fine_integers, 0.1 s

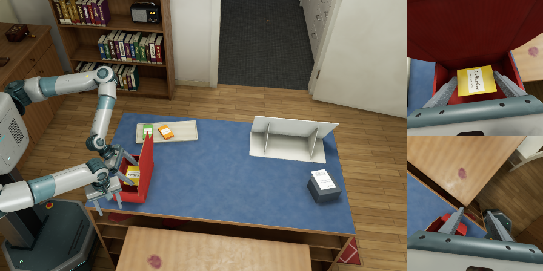R 653 -245 212, 0 0 -100, -85 -52 0, 70. L 658 45 77, 57 2 -82, 3 -100 0, 109. Base. Camera 1117 -955 1429, -7 69 -72, 99 11 1
65311,-24510,21181,-27420,15310,78,6966,65762,4532,7659,-29897,-410,-9395,10927,0,0,0

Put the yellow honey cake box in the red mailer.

65295,-24508,21193,-27425,15311,71,6966,65682,4604,3806,-29903,-403,-9435,10461,3,-4,-1
